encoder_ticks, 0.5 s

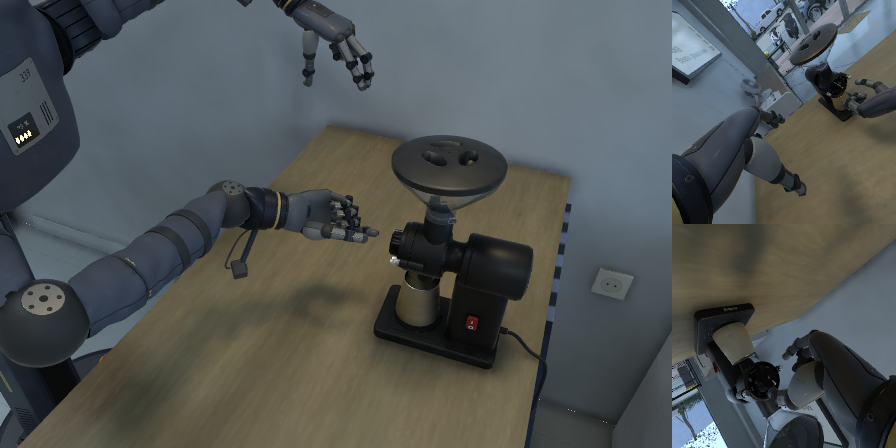R joints 68 26 -88 98 -2 -51 -33, 671 -19 167, 98 -19 0, 17 85 -49, 33, tips 15 14 124, 15 80 126, 6 44 75, -10 40 66, -22 39 60. L joints 116 57 -101 109 -102 56 -141, 582 207 325, 18 -5 -98, -93 32 -18, 96, tips 15 11 123, 24 -104 125, 6 -104 126, -10 -40 66, -21 -39 60. Torso joints 727. Base. Camera 730 -697 717, -12 78 -61, 99 17 1
2820,2343,1051,3163,2023,1469,1675,33,15,14,124,15,80,126,6,44,75,-10,40,66,-22,39,60,3370,2699,895,3286,890,2691,446,96,15,11,123,24,-104,125,6,-104,126,-10,-40,66,-21,-39,60,727,0,0,2048

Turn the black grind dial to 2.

2838,2331,1054,3078,2049,1539,1657,28,15,16,124,15,78,125,6,44,74,-10,40,65,-21,39,59,3370,2699,895,3286,890,2691,446,96,15,11,124,24,-104,125,6,-104,126,-10,-40,66,-21,-39,60,727,0,0,2048
